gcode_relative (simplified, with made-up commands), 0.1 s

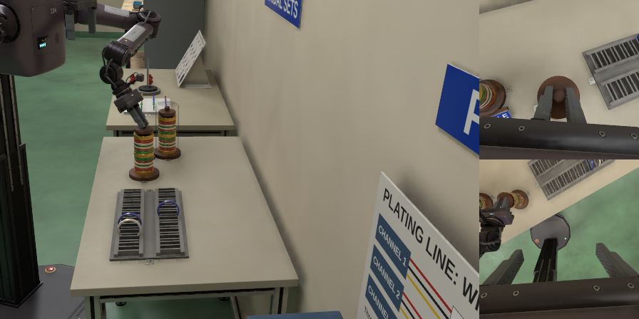R 348 -143 548, 0 0 -100, 0 -100 0, 110. L 433 92 196, 57 -1 -82, -3 -100 -1, 18. Base. Camera 1224 -1625 858, -22 89 -39, 96 26 5

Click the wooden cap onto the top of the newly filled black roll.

T1 G91 G1 X-0.3 Y0.3 Z0.1
T2 G91 G1 X0.0 Y0.0 Z0.0 A0.0 B0.0 C0.0 S49.9
